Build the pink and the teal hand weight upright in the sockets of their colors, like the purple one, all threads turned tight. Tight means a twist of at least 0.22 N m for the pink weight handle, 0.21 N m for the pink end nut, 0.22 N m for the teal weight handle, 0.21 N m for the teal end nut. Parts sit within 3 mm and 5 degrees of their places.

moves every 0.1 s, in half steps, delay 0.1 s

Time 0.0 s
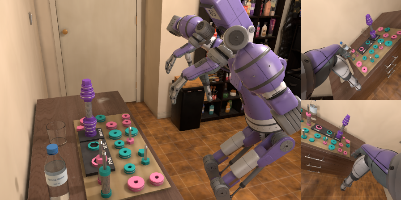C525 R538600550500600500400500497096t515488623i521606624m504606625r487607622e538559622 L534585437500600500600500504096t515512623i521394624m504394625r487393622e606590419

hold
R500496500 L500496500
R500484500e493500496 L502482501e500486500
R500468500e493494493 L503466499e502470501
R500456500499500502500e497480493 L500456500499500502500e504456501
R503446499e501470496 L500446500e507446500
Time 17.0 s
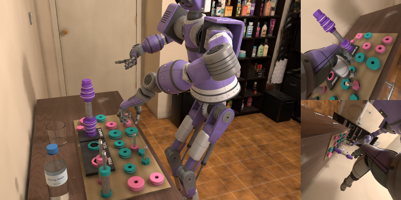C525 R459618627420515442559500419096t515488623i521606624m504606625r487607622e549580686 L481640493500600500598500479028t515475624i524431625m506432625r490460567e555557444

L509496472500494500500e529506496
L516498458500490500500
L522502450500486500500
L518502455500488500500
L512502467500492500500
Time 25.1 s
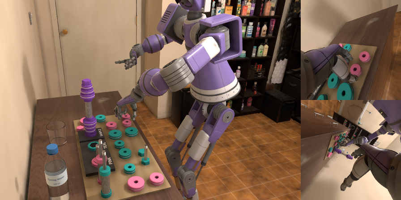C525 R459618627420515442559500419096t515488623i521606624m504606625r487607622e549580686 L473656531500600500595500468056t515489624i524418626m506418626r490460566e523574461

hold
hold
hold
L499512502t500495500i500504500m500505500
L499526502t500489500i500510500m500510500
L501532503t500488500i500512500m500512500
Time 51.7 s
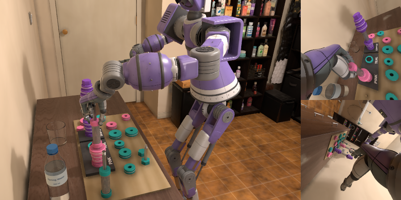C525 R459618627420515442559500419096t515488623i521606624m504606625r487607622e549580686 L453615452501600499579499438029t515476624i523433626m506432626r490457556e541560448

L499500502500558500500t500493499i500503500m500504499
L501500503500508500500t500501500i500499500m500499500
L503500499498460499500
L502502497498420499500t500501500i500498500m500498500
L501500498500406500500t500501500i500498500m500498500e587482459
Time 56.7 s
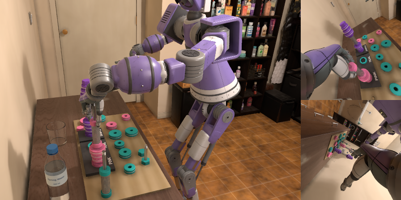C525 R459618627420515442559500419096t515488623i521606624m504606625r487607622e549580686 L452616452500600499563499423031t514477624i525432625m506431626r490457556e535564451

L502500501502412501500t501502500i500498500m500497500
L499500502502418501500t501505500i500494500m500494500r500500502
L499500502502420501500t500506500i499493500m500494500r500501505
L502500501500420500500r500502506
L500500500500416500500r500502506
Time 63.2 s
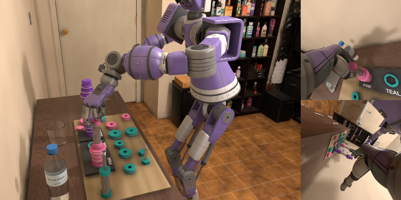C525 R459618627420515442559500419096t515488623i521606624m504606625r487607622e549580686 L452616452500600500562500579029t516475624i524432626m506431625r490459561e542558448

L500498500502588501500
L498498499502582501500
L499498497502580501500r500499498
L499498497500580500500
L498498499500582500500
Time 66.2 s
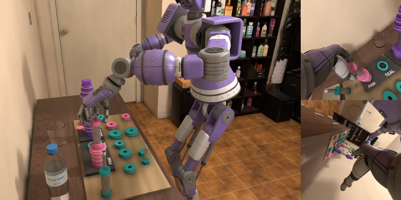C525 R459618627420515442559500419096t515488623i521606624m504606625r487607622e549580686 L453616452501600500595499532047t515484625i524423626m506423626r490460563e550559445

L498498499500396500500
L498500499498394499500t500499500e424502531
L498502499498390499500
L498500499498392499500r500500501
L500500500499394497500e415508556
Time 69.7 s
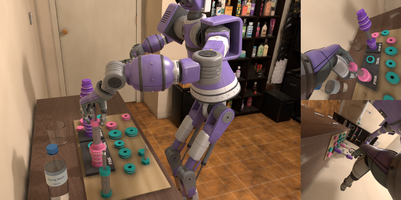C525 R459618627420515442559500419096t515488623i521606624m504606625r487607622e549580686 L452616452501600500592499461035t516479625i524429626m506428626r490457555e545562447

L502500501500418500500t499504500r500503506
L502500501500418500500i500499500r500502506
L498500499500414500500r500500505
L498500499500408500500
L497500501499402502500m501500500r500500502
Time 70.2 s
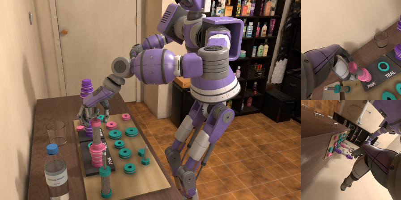C525 R459618627420515442559500419096t515488623i521606624m504606625r487607622e549580686 L453616452501600500593499537047t515484625i523422626m506422625r490460565e549558445

L498500499499396502500
L498500499500390500500
L498500499499388497500
L500500500499392497500e412506552
L500500500499392497500t500498500i500502500m500501500
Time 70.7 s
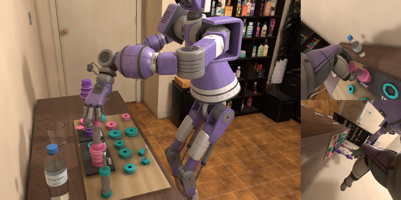C525 R459618627420515442559500419096t515488623i521606624m504606625r487607622e549580686 L452616452499600501521500598047t515484625i523423626m507422625r490460566e532560452

L500500500499392497500t500493500i500507500m500506500
L502504504499396497500t500488500i500512500m500512500e422504570
L502502504499434497500t499488500i500513500m500512500
L502498501500494500500t499489500i500506500m500511500e492488504
L501500498500548500500t501496499i500502499m499500499e532486466
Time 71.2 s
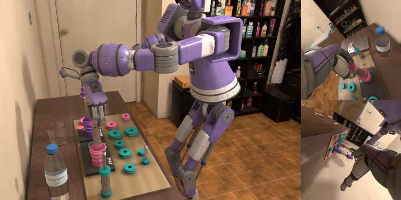C525 R459618627420515442559500419096t515488623i521606624m504606625r487607622e549580686 L452616452500600500446500584030t515476625i524432626m507431626r490460566e513561468

L501502498500586500500t502490497i499503498m499502498r500500498
L502502501500602500500t501485495i499507497m499505496r500500497
L502500501502606501500t500486496r500500497
L500500500503608499500t499485496i499510498m500508498r500500497
L500500500500604500500r500500497
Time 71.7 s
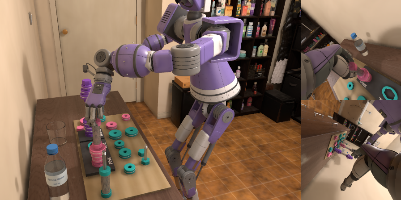C525 R459618627420515442559500419096t515488623i521606624m504606625r487607622e549580686 L452616452500600500526500597029t517475624i524432625m506431625r490460563e529559454

L500500500500608500500r500500497e583494462
L500500500502608501500
L500500500502598501500r500499497
L501500498502590501500
L501500498502584501500
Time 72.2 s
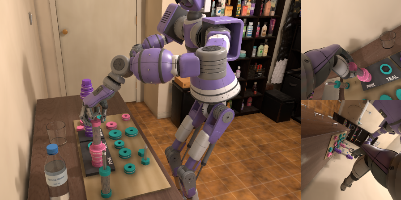C525 R459618627420515442559500419096t515488623i521606624m504606625r487607622e549580686 L452616452501600499594499534028t516475624i524433626m506431625r490459558e548558446

L498498499502582501500r500499498
L498498499502580501500
L498498499500578500500
L498498499500584500500r500499499
L498498499500586500500
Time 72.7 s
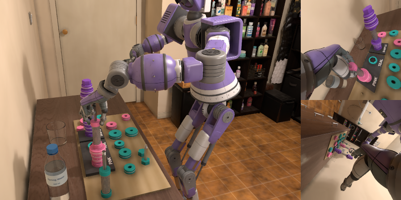C525 R459618627420515442559500419096t515488623i521606624m504606625r487607622e549580686 L453616452501600500592499461028t516475624i524433626m506431625r490458556e548561446

L498500499500588500500
L498500499500590500500
L499498502500570500500
L501498503500534500500
hold
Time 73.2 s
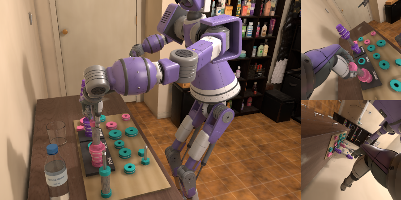C525 R459618627420515442559500419096t515488623i521606624m504606625r487607622e549580686 L452616452500600501546501411028t516475624i524433626m506431625r490457555e527565456

hold
hold
L499498502498486499500t500492499i499504499m500504499
L499498502498468499500t500499500i500501500m500501500
L501500498500438500500t501501500i500499500m500499500
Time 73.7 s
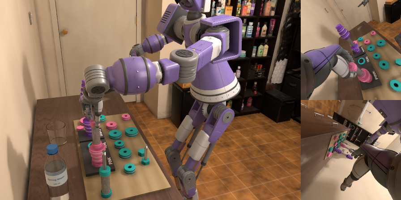C525 R459618627420515442559500419096t515488623i521606624m504606625r487607622e549580686 L452616452500600500549500413029t515476625i524433626m506431626r490457555e527565456

L501500498500410500500t501501500i500498500m500498500
L503500499500404500500t501501500i500497500m500497500
L502500501502410501500t501502500i500497500m500497500
L499500502502416501500t500507500i500491500m500493500r500501504e544476484
L501500503500420500500t500506500i499493500r500501505
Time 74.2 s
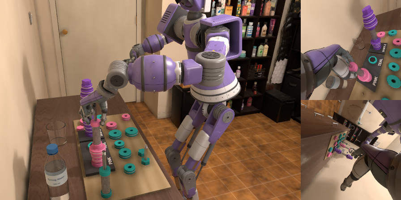C525 R459618627420515442559500419096t515488623i521606624m504606625r487607622e549580686 L452616452501600500594499465035t516478625i525429626m506428626r490457555e547563446

L501500503500420500500r500501506
L500502500500416500500t500501500r500501506
L498500499500408500500r500501505
L498498499499404502500
L498500499499398502500r500501502
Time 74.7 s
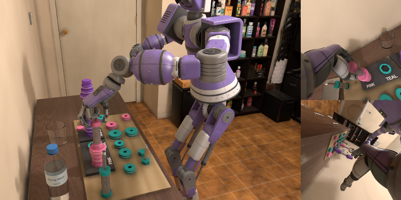C525 R459618627420515442559500419096t515488623i521606624m504606625r487607622e549580686 L452616452501600500587499549047t515484625i524422626m506422626r490459565e548560446

L498500499500392500500
L498500499499392497500
L500500500499392497500e412508549
L500502500499392497500
L500500500499394497500t500494500i500506500m500506500
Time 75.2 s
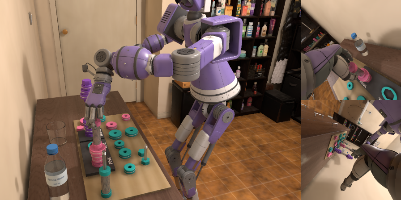C525 R459618627420515442559500419096t515488623i521606624m504606625r487607622e549580686 L452616452499600500506500600047t515484625i524422626m506422626r490460566e529563454

L503504502499392497500t500489500i500512500m500511500e419498571
L502502504499420497500t500487500i500513500m500513500e439480555
L501498503500476500500t500488499i500509499m500512499
L500500500500534500500t501497499i500503499m500502499e523486477
L501500498500574500500t501491497i499504498m500503497r500499498
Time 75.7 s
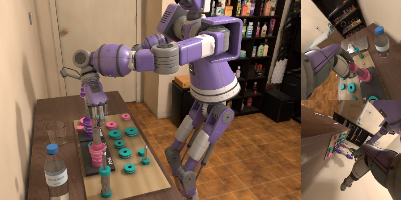C525 R459619627420515442559500419096t515488623i521606624m504606625r487607622e549580686 L452616452500600500450500587030t515477626i524433626m506432627r490460566e514562467

L500500500500600500500t500485496i499507498m500506497r500500497
L502500501500606500500t500484496i499508498m500507497r500500497
L502500501501606498500i499509498m500508497r500500497
L500500500503606499500r500500497
L500500500502604501500r500500497e582492461
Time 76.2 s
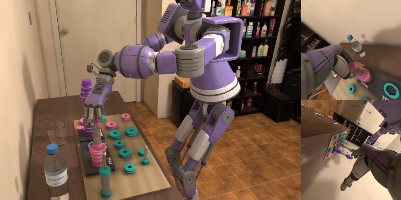C525 R459618627420515442559500419096t515488623i521606624m504606625r487607622e549580686 L452616452501600500539500592029t516476625i524432626m506432625r490460562e532559453

L502500501502606501500r500500497
L502498501502602501500
L500500500502594501500m500507498r500499497
L498500499503588499500
L498500499502584501500
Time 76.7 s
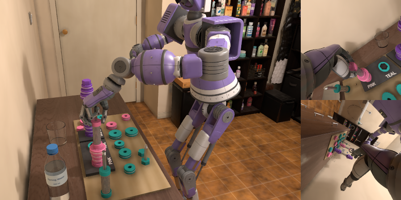C525 R459618627420515442559500419096t515488623i521606624m504606625r487607622e549580686 L453617452501600499597500523029t516476625i524433626m506432625r490459557e549559445

L498498499502580501500r500499499
L499498497500580500500
L498498499500584500500
L500498500500588500500
L500500500500588500500
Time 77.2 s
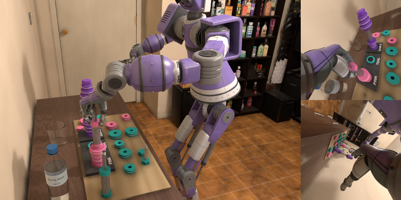C525 R459618627420515442559500419096t515488623i521606624m504606625r487607622e549580686 L452617452501600500589499455029t516476625i524433626m506432625r490458556e545562447

L498500499500588500500r499499500
L499498502500568500500t500491498i499505499m500504499r500499500
L501498503500520500500t500499500i500501500m500501500r501500500
L500498500498470499500t500501500i500499500m500499500r501501500
L501500498498426499500t500501500i500498500m500498500r500501500
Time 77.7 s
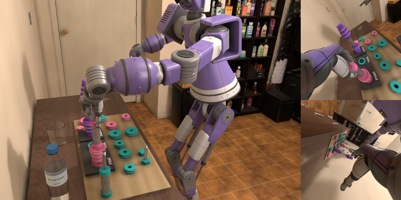C525 R459618627420515442559500419096t515488623i521606624m504606625r487607622e549580686 L452617452500600501551500414031t516478625i524432626m506432626r491457556e528565455

L503500499498404499500t500501500i500498500m500497500e596488453
L502500501500406500500t500502500i500497500m500497500
L501500503501414503500t500507500i500491500m500493500r500501503
L499502502501418503500t500505500i500493500r500501505
L500500500500420500500t499503500r500502506
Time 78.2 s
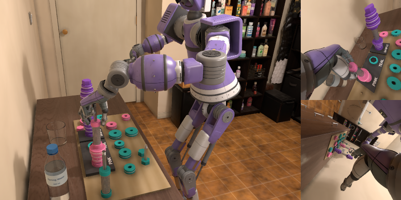C525 R459618627420515442559500419096t515488623i521606624m504606625r487607622e549580686 L452617452500600500598499478043t516482625i524425626m506425626r490459558e548562446

L502500501501420498500r500501506
L500500500500412500500r500500505
L498498499499408502500
L497500501499400502500
L498500499500396500500e433502525
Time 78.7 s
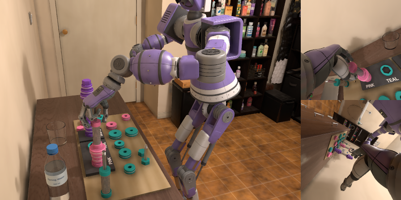C525 R459618627420515442559500419096t515488623i521606624m504606625r487607622e549580686 L453616452500600500588500547046t515484625i524423626m506423626r490460565e548561446

L498500499500392500500
L498500499498392499500
L500502500499390497500e408508554
L500500500499392497500t500497499i499503499m500503499
L502500501499392497500t500491499i499509499m500508499
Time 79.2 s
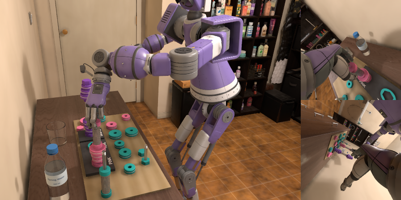C525 R459618627420515442559500419096t515488623i521606624m504606625r487607622e549580686 L452616452499600500509500600046t515484625i524423626m506423626r490460566e528563456

L502504504499396497500t500487500i500513500m500513500e420494569
L502502504499442497500i500511500m500512500e453474541
L500496500500498500500t500499500i500499500m500502500
L501500498502552501500t502495498i499500499m500501498r500500499
L501500498500588500500t502488496i499503498m500503497r500500497e562484443
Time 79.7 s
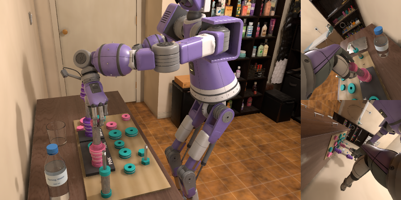C525 R459618627420515442559500419096t515488623i521606624m504606625r487607622e549580686 L452616452500600500449500586031t514477625i524432626m506432627r490460566e514561467

L500500500500602500500t501486496i499507498m500506497
L500500500500606500500t500488497r500500497
L502498501500606500500t500487497i499508499m500507498r500500497
L500498500502606501500
L500498500503608499500t499487497r500500497
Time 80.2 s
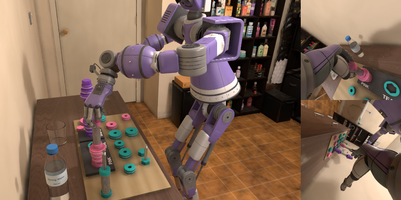C525 R459618627420515442559500419096t515488623i521606624m504606625r487607622e549580686 L452617452500600499547500588029t516475624i524431625m506431625r490459561e533558452

L500498500503604499500
L500498500502600501500r500499497e554494481
L500500500502586501500
L500500500502582501500
L498498499502578501500r499499499
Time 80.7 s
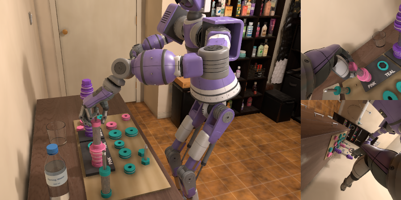C525 R459618627420515442559500419096t515488623i521606624m504606625r487607622e549580686 L453617452501600500597499525029t515475624i524432626m506431625r490459557e549558445

L498498496500576500500
L498498499500578500500
L499498502500586500500
L500498500500588500500
L498498499500590500500
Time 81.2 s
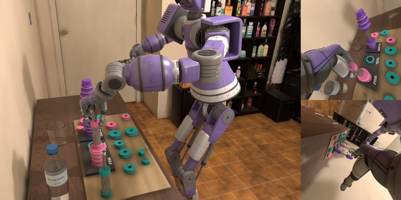C525 R459618627420515442559500419096t515488623i521606624m504606625r487607622e549580686 L452617452501600500584499446029t515476624i524432626m506432625r489458556e545562447

L498498499500592500500
L501498503500568500500
L499498504500530500500
hold
hold
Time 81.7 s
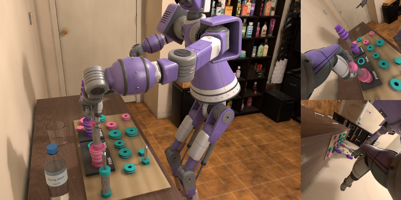C525 R459618627420515442559500419096t515488623i521606624m504606625r487607622e549580686 L452617452499600500543501410029t516475624i524432626m506432625r489458556e526564457

Lt499487497i499506498m500506498r500499499
L500498500498488499500t499494499i500503499m500503499
L500498500500470500500t500501500i500499500m500499500r500501500
L501498498500436500500r500501501
L503498499500410500500t501501500i500498500m500498500
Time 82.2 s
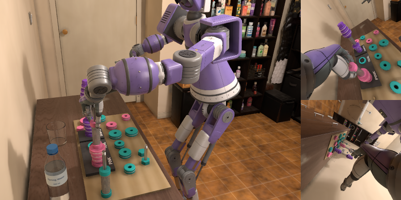C525 R459618627420515442559500419096t515488623i521606624m504606625r487607622e549580686 L452617452500600500558500418032t515477624i524431625m506431625r489458556e530565454

L503500502500408500500t501501500i500498500m500497500e585482463
L501500503502412501500t501503500i500497500m500496500
L499500502502418501500t500506500i500493500m500494500r500501504
L500502500502418501500m500495500r500501505
L502502501500418500500r501501505
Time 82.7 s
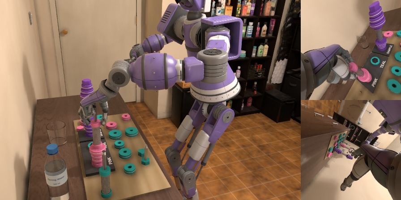C525 R459618627420515442559500419096t515488623i521606624m504606625r487607622e549580686 L452617452501600500598499479040t515481624i524426626m506426625r489458558e549561446

L500500500500412500500r501501505e496514502
L498498499500404500500r500501504
L498500499500398500500
L498498499499392502500
L498500499498390499500r500500501
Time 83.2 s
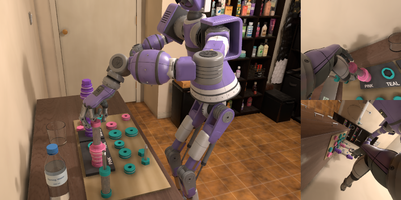C525 R459618627420515442559500419096t515488623i521606624m504606625r487607622e549580686 L452617452500600501574500567046t515484624i524422626m506423625r490460565e546562447

L498502499499392497500t500499500i500501500m500501500e413504543
L500502500499392497500t500495500i500505500m500505500
L501500498498390499500e411504558
L502502501499390497500t500495500i500505500m500505500
L502502501499392497500t500496500i500505500m500505500e418494573
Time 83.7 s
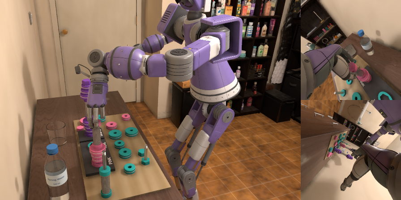C525 R459618627420515442559500419096t515488623i521606624m504606625r487607622e549580686 L452617452499600500483500599038t515480624i524427625m506428625r490460566e524565458

L501502503499422497500t500496500i500506500m500505500e441480557
Lt500496500i500506500m500505500
L502498501500506500500t500501500i500503500m500500499
L502500501500528500500t502484496i499507498m500508497r500500499
L500500500500548500500t503468489i498514495m500515494r500500497e532488466
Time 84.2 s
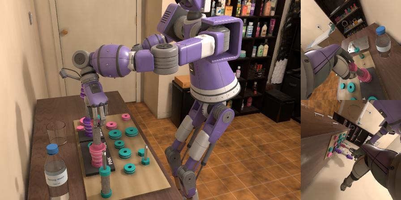C525 R459618627420515442559500419096t515488623i521606624m504606625r487607622e549580686 L452617452500600500447500585032t515478625i524432626m506431625r490460566e513562468

L500500500501568498500t504459482i497520492m499520491
L500500500501580498500t503461483i497521493r500500497
L502500501502586501500t503461483i497521493m500520492r500500497
L502500501502586501500
L500500500500584500500r500499497
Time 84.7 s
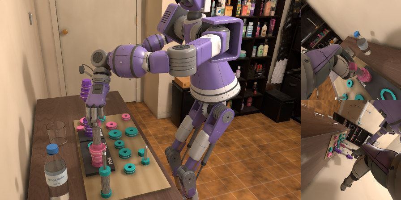C525 R459618627420515442559500419096t515488623i521606624m504606625r487607622e549580686 L452617452500600500506500600027t516474624i524433625m505432625r490460562e526560456

L500500500500584500500
L500500500502584501500r500499497
L501500498503584499500e563492474
L501500498502586501500
L500500500501564503500r500499498
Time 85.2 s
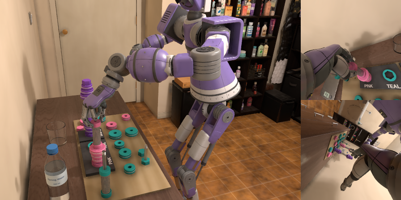C525 R459618627420515442559500419096t515488623i521606624m504606625r487607622e549580686 L452617452501600500581500559027t516474624i525433625m506432625r490459557e544559447

L500498500500530500500
hold
hold
L500498500502502501500
L500500500500524500500
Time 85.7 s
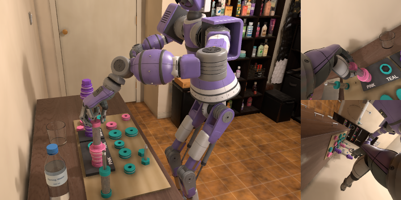C525 R459618627420515442559500419096t515488623i521606624m504606625r487607622e549580686 L452617452500600500591500540027t516474624i525433625m506432625r490458556e548559446

L500500500500548500500
L500500500500560500500
L500500500500560500500
L498500499500562500500
L499500502500558500500
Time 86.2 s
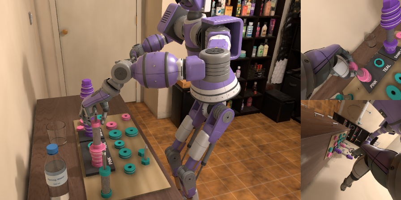C525 R459618627420515442559500419096t515488623i521606624m504606625r487607622e549580686 L452617452500600500600500496027t518474624i525433625m506433625r490458556e550560445

L499498502502538501500t500460482r500499500
hold
hold
hold
L499498502500514500500
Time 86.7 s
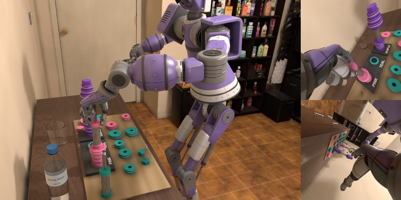C525 R459618627420515442559500419096t515488623i521606624m504606625r487607622e549580686 L452617452500600501597500474027t519474624i524433625m506433625r490457556e549561446

L499498502500526500500t498461482e488498504
L499498502500520500500
hold
hold
L502500501500510500500t496461482
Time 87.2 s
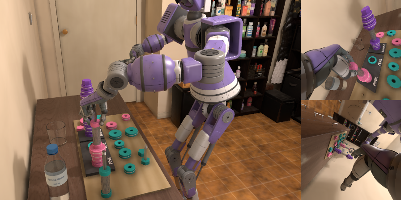C525 R459618627420515442559500419096t515488623i521606624m504606625r487607622e549580686 L452617452500600500593500463027t519474624i524433625m506433625r490457556e547561446

L502500501500518500500
L500498500500514500500
hold
hold
L499498502500510500500
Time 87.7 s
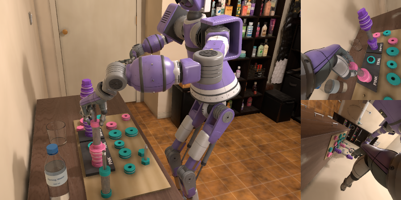C525 R459618627420515442559500419096t515488623i521606624m504606625r487607622e549580686 L452617452500600500590500456027t519474624i524433625m506433625r490457556e546562447

L501498503500516500500t495461482
hold
hold
hold
L500500500500488500500t494461482
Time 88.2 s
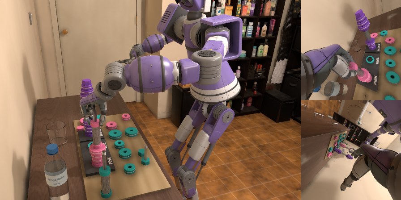C525 R459618627420515442559500419096t515488623i521606624m504606625r487607622e549580686 L452617452500600500587500451027t519474624i524433625m506433625r490457556e545562447

L500498500500476500500t495470489i498516495m500514495
L500498500500482500500t498489498i499506499m500505499
Lt502500500i500499500m500500499
Lt503501500i500498500m500499500
L500500500t502501500i500497500m500498500
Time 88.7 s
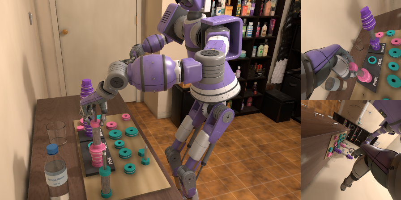C525 R459618627420515442559500419096t515488623i521606624m504606625r487607622e549580686 L452617452500600500592500462029t517476625i525433626m506432626r490457556e547562446

Lt501501499i499497500m500498500
Lt500504499i499495500m500495500r500501502
Lt498509500i500491500m500490500r500501505
Lt498507500i500493500m500493500r500503506
Lt498504501r500502507
Lt498500500
